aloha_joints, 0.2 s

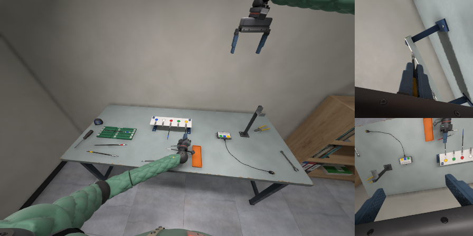R joints 124 47 -107 92 -67 97 -136, 800 -298 741, 0 0 -100, 0 100 0, 110. L joints 26 22 -66 93 -58 -53 144, 785 -37 119, 99 -13 -6, 4 64 -77, 5. Torso joints 914. Camera 148 0 880, 74 3 -67, 4 -100 0
[0.450, 0.380, -1.147, 1.625, -1.005, -0.923, 2.518, 0.05, 2.164, 0.813, -1.866, 1.611, -1.173, 1.699, -2.377, 1.00, 0.914]

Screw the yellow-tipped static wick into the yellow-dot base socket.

[0.529, 0.398, -1.254, 1.629, -0.923, -1.032, 2.024, 0.00, 2.164, 0.814, -1.866, 1.612, -1.173, 1.699, -2.376, 1.00, 0.914]
